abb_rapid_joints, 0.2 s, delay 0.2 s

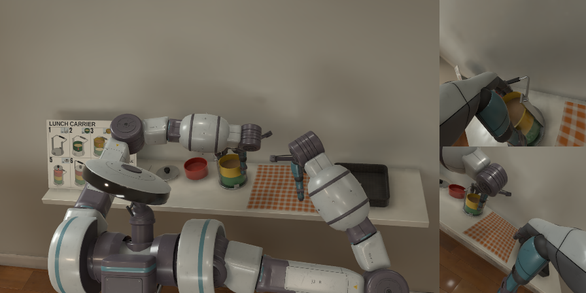R joints 23 76 57 134 88 -101 33, 471 -456 218, 0 0 -100, 100 0 0, 119, tips 21 -14 152, 30 130 154, 6 130 155. L joints 143 -2 -102 86 75 -112 130, 741 -173 93, 10 13 -99, -65 -74 -16, 107, tips 21 3 153, 30 -125 155, 6 -123 154. Torso joints 285. Base. Camera -809 -496 1270, 80 19 -57, 15 -98 -12
T_ROB_R: MoveAbsJ [23.0,75.9,57.1,134.5,87.9,-100.8,32.9], vmax, fine, tool0;
T_ROB_R: g_MoveTo 119.0;
T_ROB_R: Set_thumb [21.3,-13.6,151.9];
T_ROB_R: Set_index [30.0,129.6,153.6];
T_ROB_R: Set_middle [5.7,130.2,154.5];
T_ROB_L: MoveAbsJ [143.0,-2.3,-101.8,86.1,74.5,-111.5,130.3], vmax, fine, tool0;
T_ROB_L: g_MoveTo 107.3;
T_ROB_L: Set_thumb [21.3,3.3,152.9];
T_ROB_L: Set_index [30.4,-125.5,154.7];
T_ROB_L: Set_middle [5.5,-123.3,154.3];
Set_torso [285.4];
Set_base [0.0,0.0,0.0];

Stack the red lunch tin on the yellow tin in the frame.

T_ROB_L: MoveAbsJ [143.3,-2.2,-101.4,86.0,74.7,-111.8,130.0], vmax, fine, tool0;
T_ROB_L: g_MoveTo 112.4;
T_ROB_L: Set_thumb [21.4,9.1,152.9];
T_ROB_L: Set_index [29.4,-127.4,154.4];
T_ROB_L: Set_middle [5.5,-124.7,154.3];
